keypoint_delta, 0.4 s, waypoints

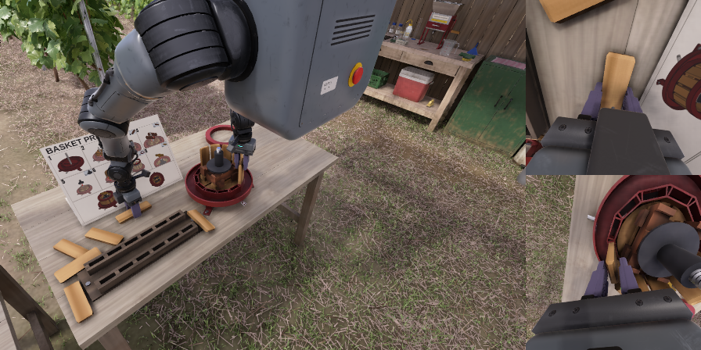R -30 667 862, 0 100 0, -97 0 23, 24. L -434 817 722, 0 100 0, -74 0 67, 39. Base. Camera 1610, 5 63 77, 100 -8 0

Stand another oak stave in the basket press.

R459433492483496457495498485 L534420491534486554527492577 B500500500
